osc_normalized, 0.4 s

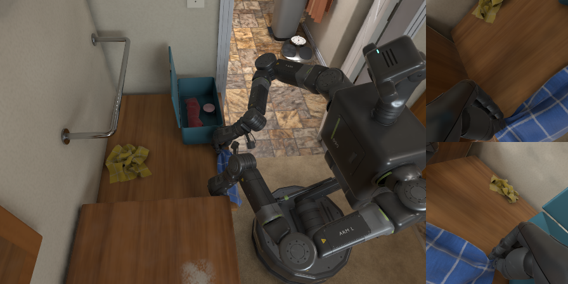R 443 -250 42, 10 -5 -99, 98 -17 11, 0, tips 9 47 123, 21 51 126, 4 52 127, -12 47 122, -28 49 109. L 478 -52 44, -25 7 -97, -95 16 26, 0, tips 14 -39 125, 17 -53 126, 2 -48 126, -13 -47 121, -28 -49 109. Base. Camera 650 415 1021, -15 -58 -80, -98 21 3

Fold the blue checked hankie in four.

[0.191, -0.018, -0.009, 0.011, 0.130, 0.000, 1.00, 0.000, 0.000, 0.000, 0.000, 0.000, 0.000, 0.000, 0.000, 0.000, 0.000, 0.000, 0.000, 0.000, 0.000, 0.000, 0.192, -0.036, -0.013, 0.031, 0.110, -0.007, 1.00, 0.000, 0.000, 0.000, 0.000, 0.000, 0.000, 0.000, 0.000, 0.000, 0.000, 0.000, 0.000, 0.000, 0.000, 0.000, 0.000, 0.000, 0.000]
